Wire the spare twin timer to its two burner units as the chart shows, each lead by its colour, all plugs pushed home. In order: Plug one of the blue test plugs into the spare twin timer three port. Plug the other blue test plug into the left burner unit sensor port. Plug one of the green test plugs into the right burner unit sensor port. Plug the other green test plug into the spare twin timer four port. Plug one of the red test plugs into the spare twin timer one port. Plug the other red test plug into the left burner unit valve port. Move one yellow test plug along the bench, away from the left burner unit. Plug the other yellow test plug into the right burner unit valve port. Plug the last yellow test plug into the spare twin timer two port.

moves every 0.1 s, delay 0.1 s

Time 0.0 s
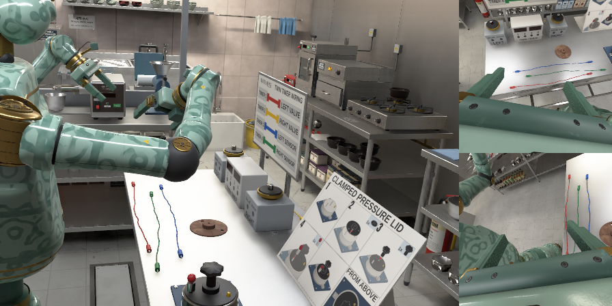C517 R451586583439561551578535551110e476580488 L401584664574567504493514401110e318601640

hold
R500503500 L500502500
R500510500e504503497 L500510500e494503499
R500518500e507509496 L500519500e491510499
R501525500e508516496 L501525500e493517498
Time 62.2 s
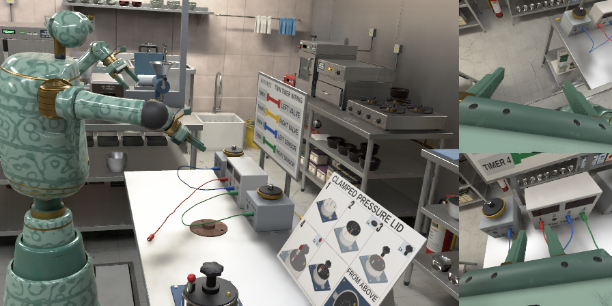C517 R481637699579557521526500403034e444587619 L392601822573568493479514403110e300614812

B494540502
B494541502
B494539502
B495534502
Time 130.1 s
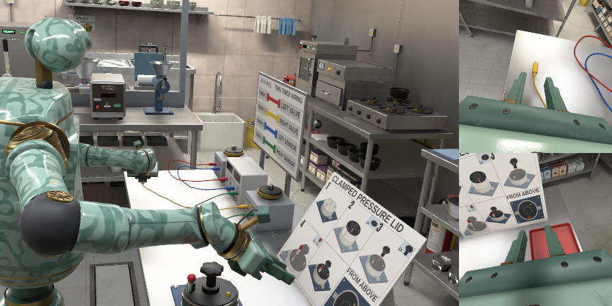C517 R536634472579557523527500404034e437584416 L425668697486556582599500517034e362634663

L494513526500499500500
L495514521500499500500
L497514514
L499512508
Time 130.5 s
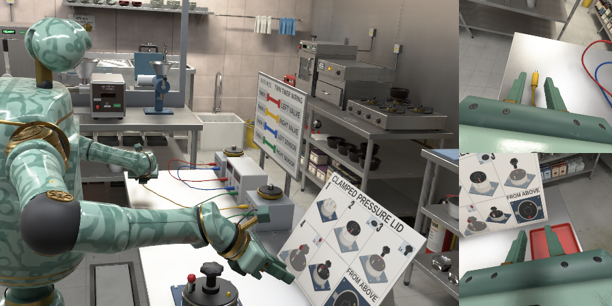C517 R536634472579557523527500404034e437584416 L423674706484556581598500519034e361629667

L499510504
L499506502
hold
hold
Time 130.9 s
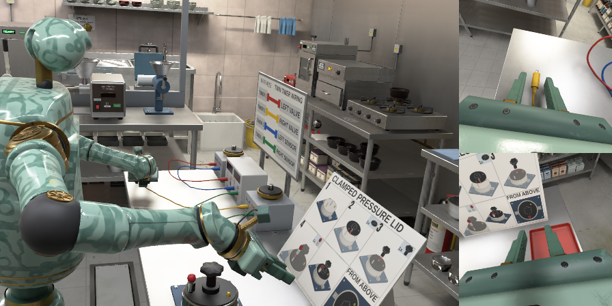C517 R536634472579557523527500404034e437584416 L423677707485556581598500519035e362629667

hold
L500500500500500500466
hold
hold
hold
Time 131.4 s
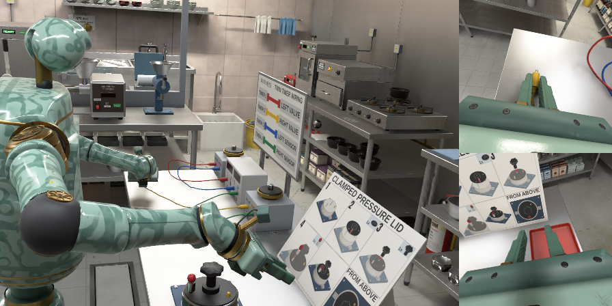C517 R536634472579557523527500404034e437584416 L423677707484556582598500519013e362629667

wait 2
L502489496502503500500
L506478491503506500500
L515472489504511500500
L524475489504515500500
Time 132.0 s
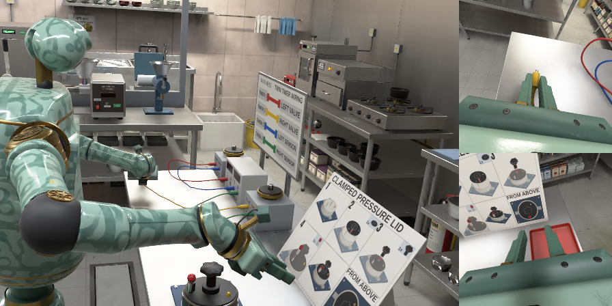C517 R536634472579557522527500404034e437584416 L426670704492553584600500510013e361627668

L530480492503518500500
L532486494502518500500
L532488494502519500500
L533489493501519500500
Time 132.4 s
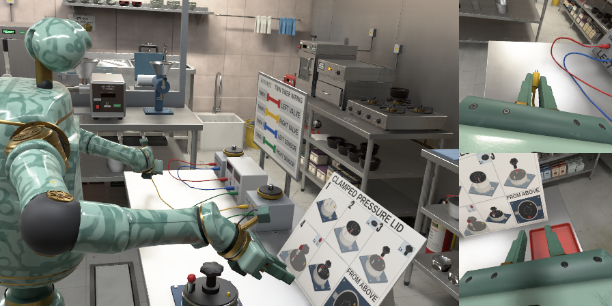C517 R536634472579557522527500404034e437584416 L438664701510550586599500488013e363622672

L533489493501519499500
L533491493501519499500
L533492493501520499500
L533493493500520500500
